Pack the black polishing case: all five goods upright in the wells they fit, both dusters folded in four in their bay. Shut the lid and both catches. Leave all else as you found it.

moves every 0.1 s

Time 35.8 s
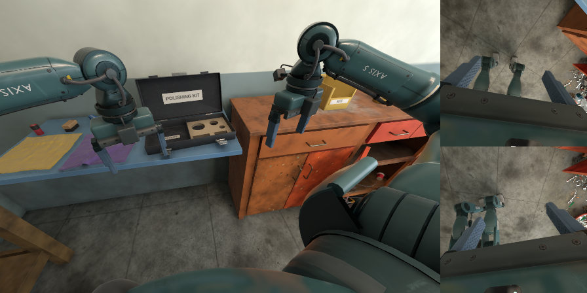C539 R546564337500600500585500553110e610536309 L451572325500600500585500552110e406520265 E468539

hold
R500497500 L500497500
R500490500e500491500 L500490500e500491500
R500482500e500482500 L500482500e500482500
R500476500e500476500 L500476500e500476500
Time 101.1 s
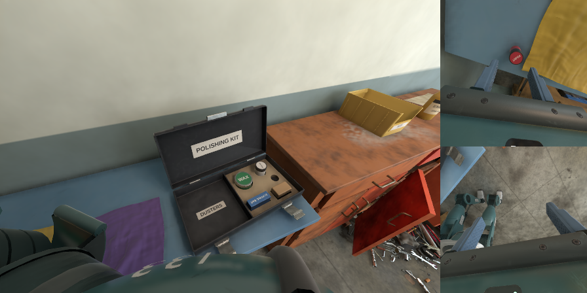C542 R602563273500600500600500491110e634532209 L320613298507600503547500412054e373553247 E520541

hold
hold
hold
L504505501500500500497
L507511502
L507517502
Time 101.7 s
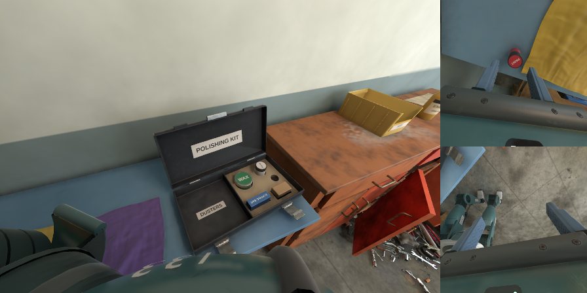C542 R602563273500600500600500491110e634532209 L322616298506600503547500412051e373553246 E520541

L506521502
L505523502
L503522502
L501518501
L501514500
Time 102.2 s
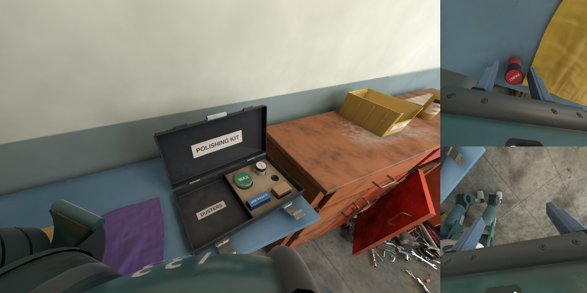C542 R602563273500600500600500491110e634532209 L323627299506600503547500412051e374557247 E520541

hold
L500502500
hold
hold
L500500500500500500471
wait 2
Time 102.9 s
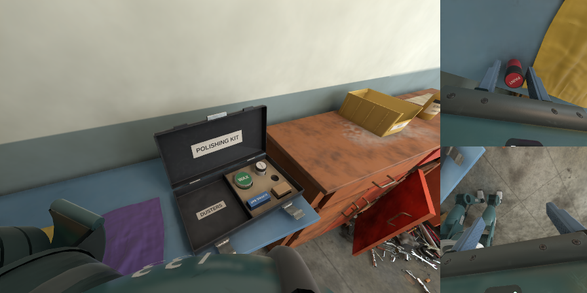C542 R602563273500600500600500491110e634532209 L323628299506600503547500412042e374558247 E520541

hold
hold
hold
L500498500
L502491500
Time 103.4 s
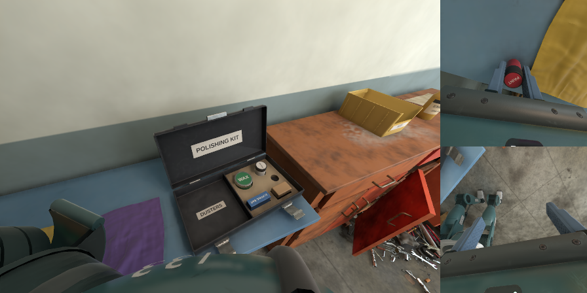C542 R602563273500600500600500491110e634532209 L323628299506600503547500412028e374558247 E520541

L507483501
L521478504
L536476508e505497474
L546479510
L551483511
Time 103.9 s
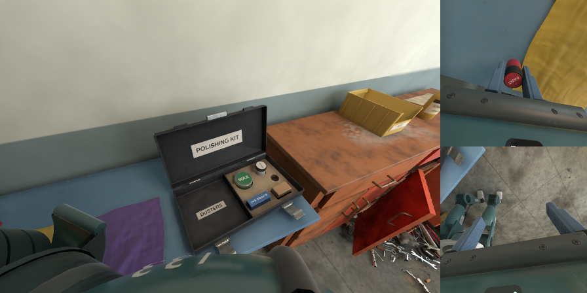C542 R602563273500600500600500491110e634532209 L337617302505600503547500412028e375556238 E520541

L553487511
L554488511
L555490510e503503492
L555491510e502504495
L554492510e500501500
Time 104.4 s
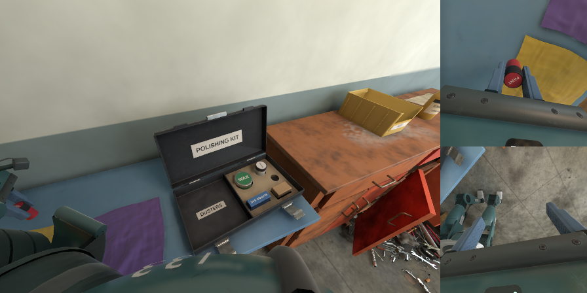C542 R602563273500600500600500491110e634532209 L365611307505600503547500412028e377555232 E520541

L554492510e499501504
L555492510e498502508
L555493510e496500512
L555494509e495500518
L555494508
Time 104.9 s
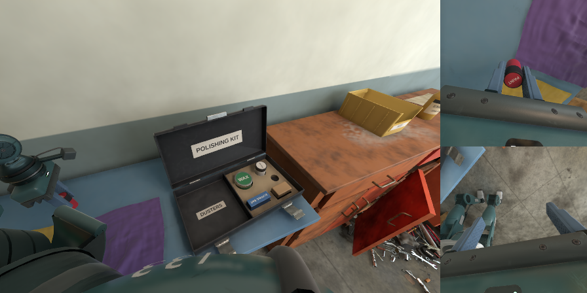C542 R602563273500600500600500491110e634532209 L394607312505600503547500412028e375555237 E520541

L555494507
L554494507e494495533
L554495507e495495539
L554495507e497491546
L555495506e499488551
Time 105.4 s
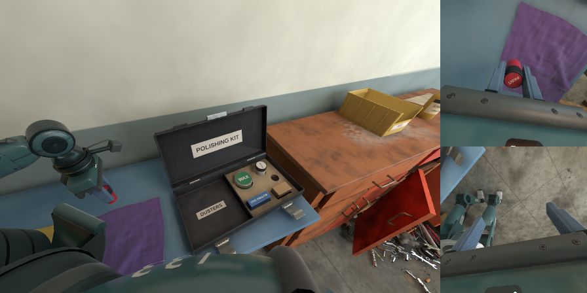C542 R602563273500600500600500491110e634532209 L423604316505600503547500412028e373552256 E520541

L555495506
L554496506
L554497506
L555497507
L555497507
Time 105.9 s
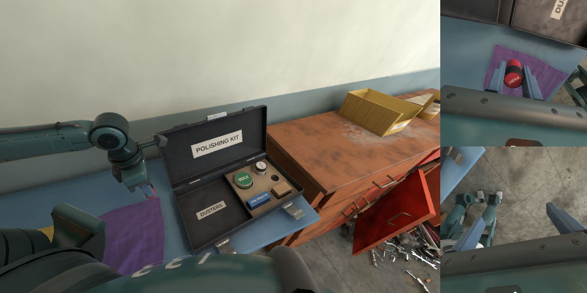C542 R602563273500600500600500491110e634532209 L453602319505600503547500412028e380540290 E520541

L554497508
L554498508e545477554
L555498510
L555498510
L554499511
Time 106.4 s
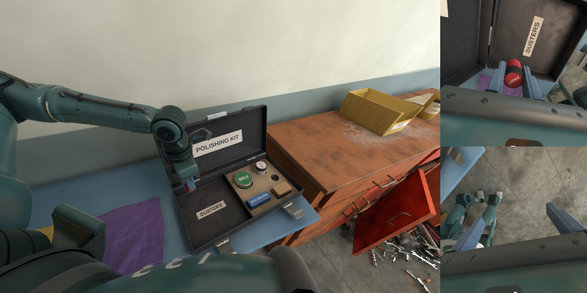C542 R602563273500600500600500491110e634531209 L482601323505600503547500412028e406529318 E520541

L554500511
L554500513e555494524
L554500514
L553501515
L552503516
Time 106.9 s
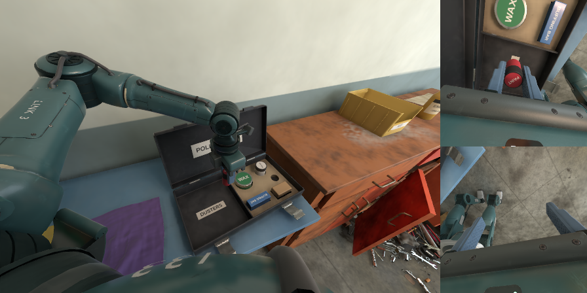C542 R602563273500600500600500491110e634532209 L511602330506600503547500412028e435527330 E520541

L552504519501501500500
L552504520e551505503
L551506521e550506499
L550508523
L549511524
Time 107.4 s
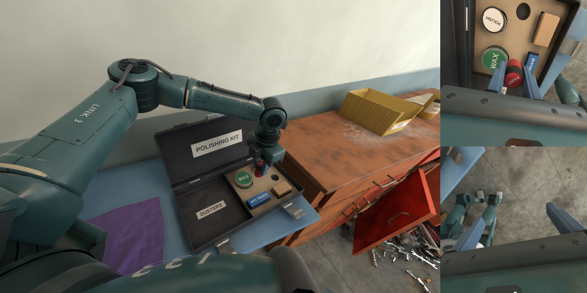C542 R602562273500600500600500491110e634531209 L538604340505600503547501412028e463531331 E520541

L546514524
L539523522
L530529518
L516528512
L504521506
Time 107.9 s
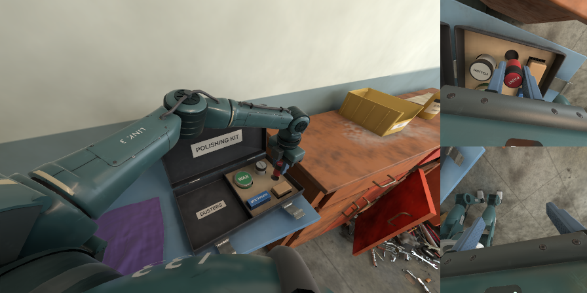C542 R602562273500600500600500491110e633531209 L557616348505600503547500412028e484544325 E520541

L499512503
hold
hold
hold
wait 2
L499499501
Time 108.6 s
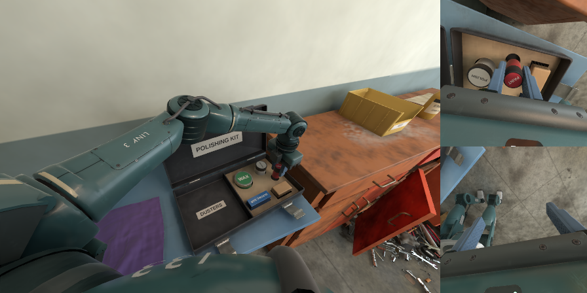C542 R602562273500600500600500491110e634531209 L557619349506600504547501412028e484545324 E520541

hold
L499500500
hold
hold
L501505501
L502509502e505504497
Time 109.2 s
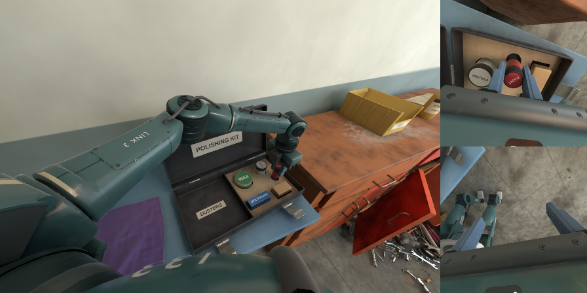C542 R602562273500600500600500491110e634531209 L556620349506600504547501412028e484546324 E520541

L502512501e503504496
L501512500e502506497
L500513500e502507498
L500511500
L500506500
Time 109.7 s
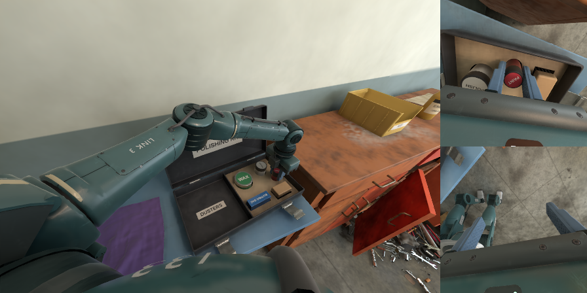C542 R602563273500600500600500491110e634532209 L557626350506600504547501411028e486549323 E520541

hold
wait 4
L501500500
hold
hold
hold
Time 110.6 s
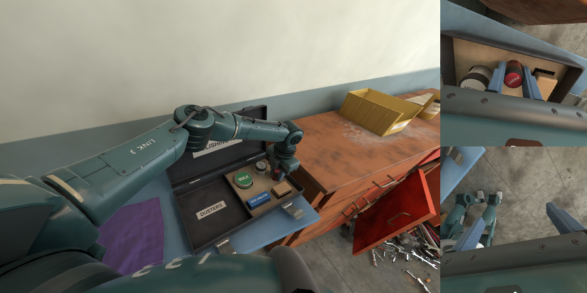C542 R602563273500600500600500491110e634532209 L557627350506600504547501412028e487550323 E520541

L500500500500500499510
L500499500500500499509
L500499500
R500499500
hold
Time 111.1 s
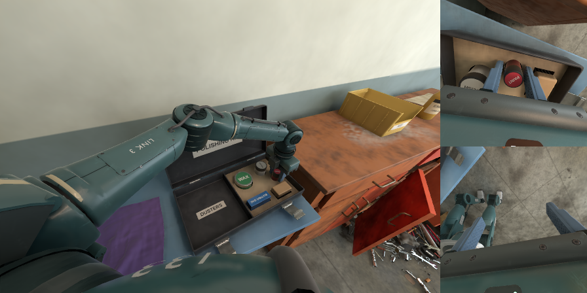C542 R602563273500600500600500491110e634531209 L557627350506600504547500412037e486550323 E520541

hold
R496502501 L500495500
R489505503500501500500 L500486500
R477510507 L498473498500499501500
R466514510500502500500 L496461495499496501500
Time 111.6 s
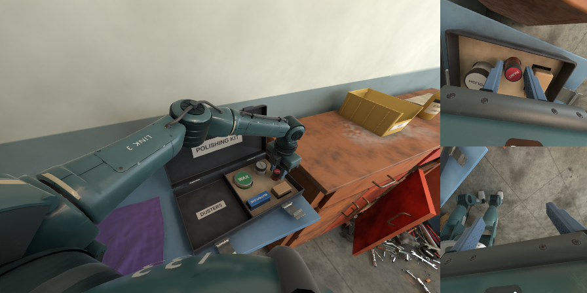C542 R597565274500600500599500490110e634531213 L557621349506600504547501412037e485546324 E520541

R458517512500503500500 L492454490499492500500e486468508
R454518513500503500500 L485453483499487501500
R452519514500503500500 L477457479499484501500
R452520514501503500500 L469461480499483501500
R452520514501503501500e485493547 L462465483498484501500
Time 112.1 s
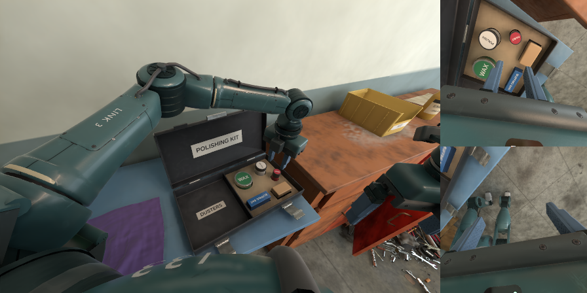C542 R574575281501600500599499484110e631528234 L548598341504600504566500425037e472530329 E520541

R452519513500504501500 L458467486498486501500e459473504
R452519514500504500500 L455469490498487501500
R452520514501503500500 L454470492498487501500
R453520514501503501500 L453471493498487501500
R453520513501503501500 L453472493499488501500
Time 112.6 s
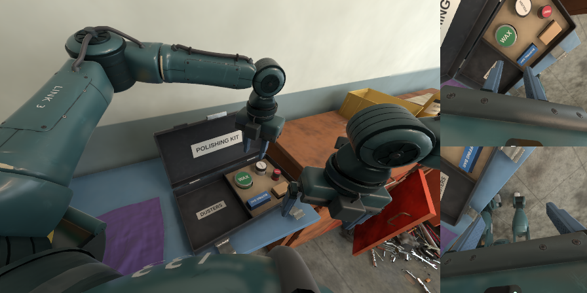C542 R548585289500600500598499478110e618527261 L524580336503600503582499443037e448518329 E520541

R453520513500503500500 L453472492499488501500e455486491
R453520513500503500500 L453472492498488501500e456486488
R453521514501503501500 L454472492498488501500e458489486
R454521514501503501500 L457474492498489501500e459492484
R455520513500503500500 L465479492499491501500
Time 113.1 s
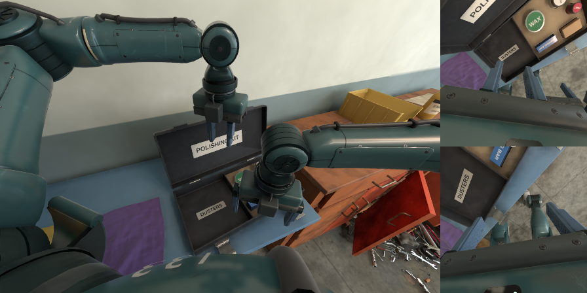C542 R523596296500600500596500472110e596532281 L500566332501600501593499462037e425512323 E520541

R458519512500503500500 L475485494499493501500
R465516510 L485491497
R476511507501501501500e476504509
R486506504501501501500
hold
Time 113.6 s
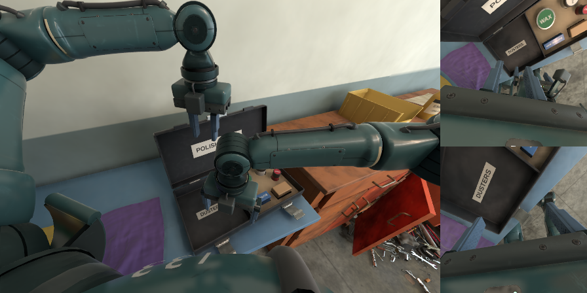C542 R507603300500600500595500469110e580535289 L493561330501600500595500468037e418511320 E520541

hold
R500500500500500500500
hold
hold
B499501503
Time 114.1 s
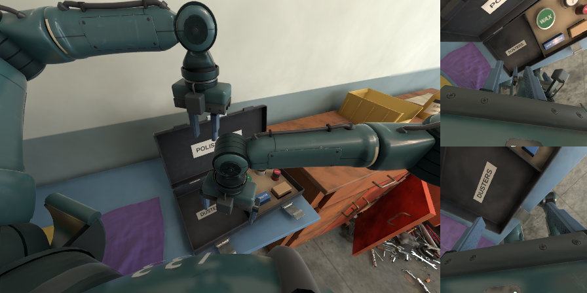C542 R507604300500600500595500469110e580536289 L493561330500600500595500468037e418511320 E520541

B497504511
B493508523
B490513536
B487517547
B484520556
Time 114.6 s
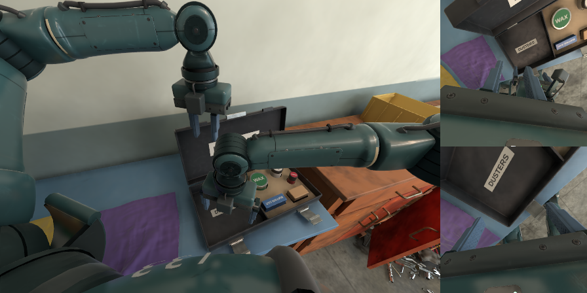C542 R507604300500600500595500469110e579536289 L493561330500600500595500468037e418511320 E520541

B481522564
B479524571
B478526576
B477527579
B477527579
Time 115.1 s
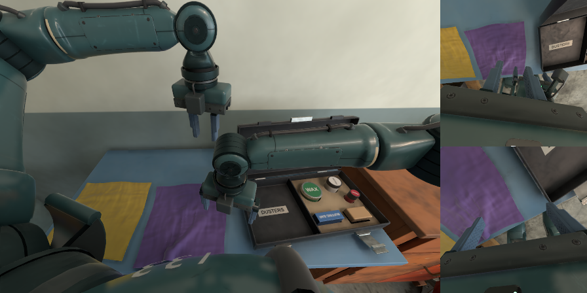C542 R507604300500600500595500469110e580536289 L493561330500600500595500468037e418511320 E520541

B477527577
B478526573
B480524568
B482521561
B485518552
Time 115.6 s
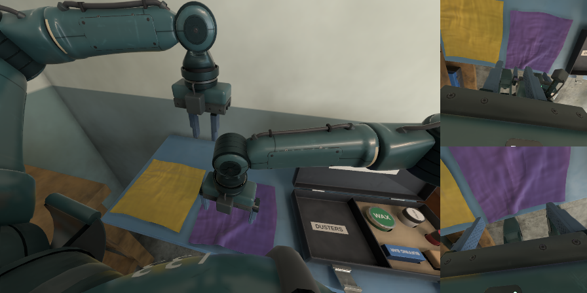C542 R507604300500600500595500469110e580536289 L493561330501600500595499468037e419511320 E520541

B488514542
B492510530
B495506518
hold
R501500501
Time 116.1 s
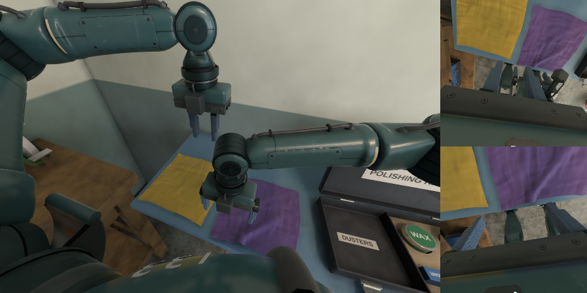C542 R507604300500600500595500469110e580536289 L493561330501600500595499468037e419511320 E520541

hold
hold
hold
hold
hold
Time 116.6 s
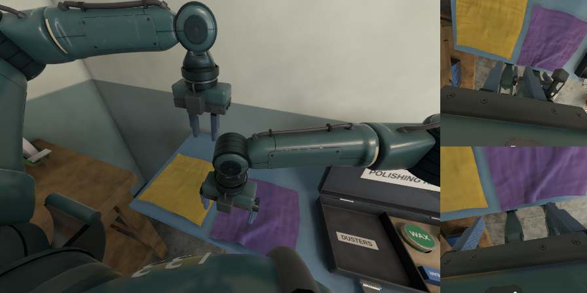C542 R507604301500600500595500469110e580536289 L493561330500600500595500468037e418511320 E520541

R497508501500500500460 L505504505500500500495
R494516503500501500460 L511509511
R491526504500501500460 L518517520
R489531505500501500460 L524522526500501500500
R490527504500501500460 L527528527
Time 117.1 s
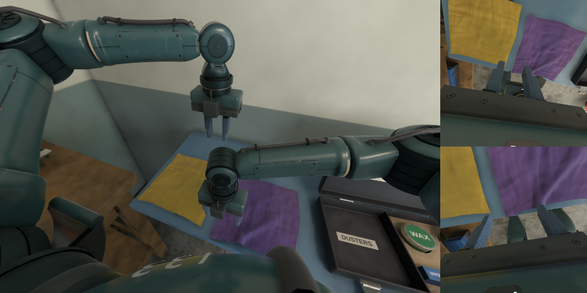C542 R503615302500600499594500467075e575542290 L502569339500600500594500467032e426514324 E520541

R494519503501501500460 L526533526500501500500
R497509501501500500461 L524538523e528513511
R499503500 L522542520
L518545515
L514548511
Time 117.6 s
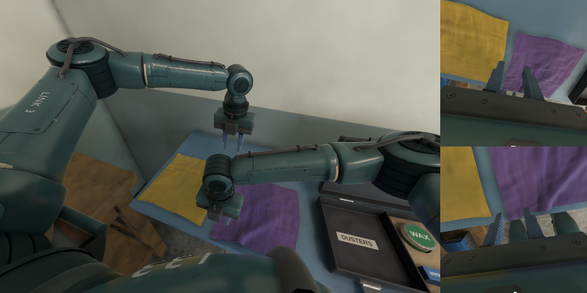C542 R501618303500600500594500467032e573545291 L513591349500600500594500467032e440522330 E520541

L512549509
L512549508e517523505
L511546507e518523504
L510541506e515520502
L507531504
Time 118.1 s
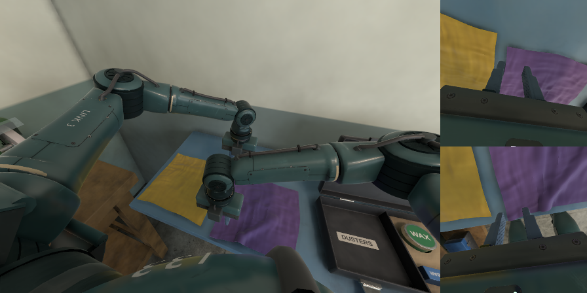C542 R501618303500600500594500467032e573544291 L518615353500600500594500467032e450535333 E520541

L505520503
L503509502
hold
L500500500
hold
R500501500 L499501500
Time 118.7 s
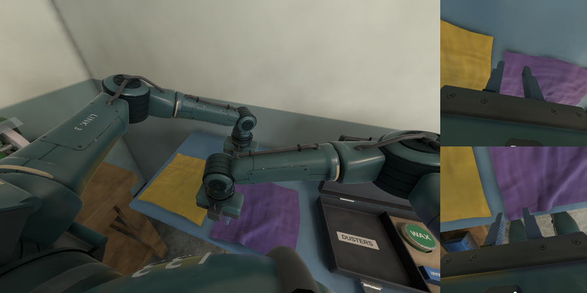C542 R501618303500600500594500467032e573544291 L519618354500600500594500467032e452538333 E520541

R497507499 L497506499
R494514497499500499500e492506501 L495513499499500499500
R491521495e485508502 L492521498499500498500
R490525494499501498500e485513501 L491525498499500498500
R493523495e489514500 L493523497
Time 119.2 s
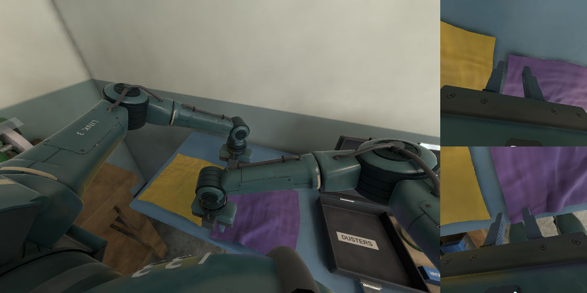C542 R498628301502600499594497466032e568549291 L516628353502600499594498467032e449542333 E520541

R496517497 L497517499500500499500
R499513499 L500513500
R500511499 L500511500
R500507500 L500506500
hold
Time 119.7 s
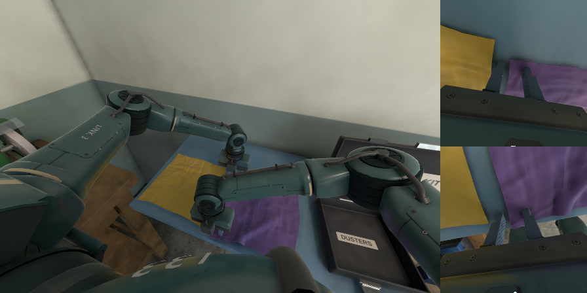C542 R497633301503600499594497466032e566553291 L516633353503600499594497467032e449546333 E520541

L500502500
hold
R500505500500500500468 L500502500500500500468
hold
hold
hold
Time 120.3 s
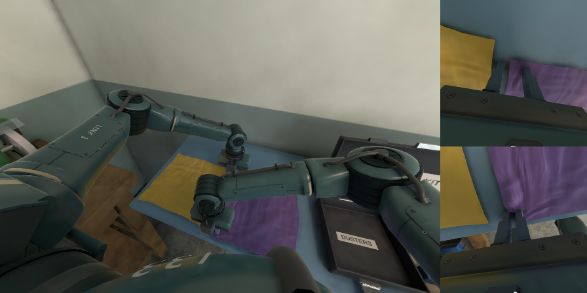C542 R497632300503600499594497466006e565553291 L516633353503600499594497467032e449546333 E520541

hold
hold
hold
hold
hold
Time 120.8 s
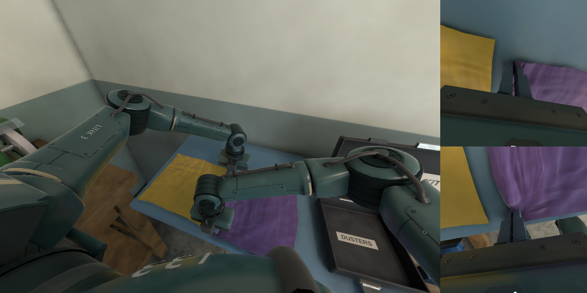C542 R497632301503600499594497466002e566553291 L516633353503600499594497467004e449546333 E520541

hold
hold
hold
R503498499 L503497500
R506489498500500501500 L506488498500500501500
R510474497 L510475496
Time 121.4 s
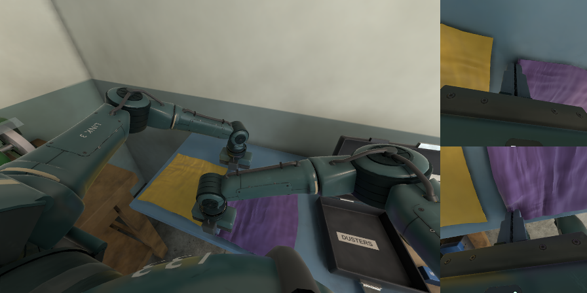C542 R499629300502600499594498466002e567551291 L517629352502600499594497467002e450544332 E520541

R513462495500499501500 L513464495500501502500
R516456495500499501500e523472497 L517457494e512476499
R518455494500500501500e525471496 L519456493500500502500
R520456493500500501500e526472493 L520456492e509485498
R522457492e527474490 L522457492e516480497
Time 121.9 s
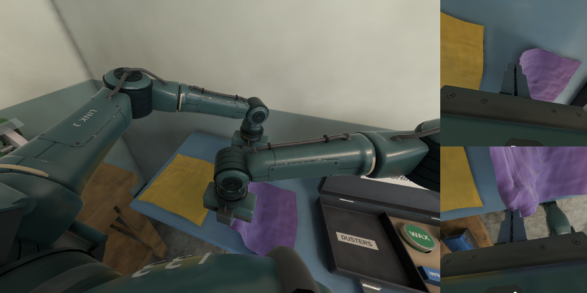C542 R508606296500600500594500467002e580538289 L527607348500600499594499466002e455534332 E520541

R524458491e529475488 L524459491500500501500
R527458490500500500500 L527458491
R528460490 L528461490
R528461490 L529462490
R529462490499500500500 L529462490
